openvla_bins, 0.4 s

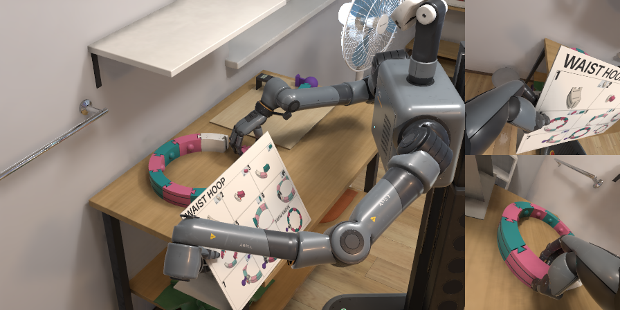R 49 -14 2055, -1 84 54, -93 18 -31, 33, tips 18 22 123, 26 71 125, 6 71 125, -14 66 120. L -50 243 1513, 68 9 73, 73 -18 -66, 0, tips 17 -39 124, 24 -52 126, 6 -53 124, -13 -54 121. Camera 1205, -2 -82 -57

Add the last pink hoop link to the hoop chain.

128 131 130 128 128 128 48 128 128 128 128 128 128 128 128 128 128 128 128 128 128 128 128 128 128 0 128 128 128 128 128 128 128 128 128 128 128 128
